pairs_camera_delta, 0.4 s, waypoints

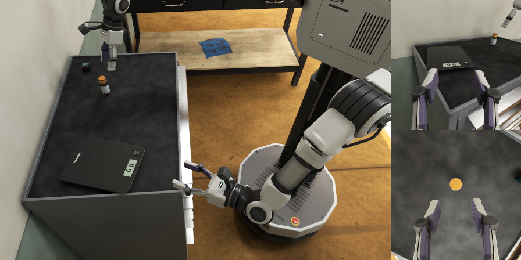R -310 -240 1030, -28 75 60, -56 -64 53, 48. L -32 120 784, -89 -31 33, 45 -70 56, 53. Camera 780, 0 -63 -78

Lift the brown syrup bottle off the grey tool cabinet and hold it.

R: position x=+1 y=-1 z=-1 rotation rx=+0.0 ry=+0.0 rz=+0.1 | L: position x=+1 y=+1 z=-2 rotation rx=-0.2 ry=-0.1 rz=-0.3
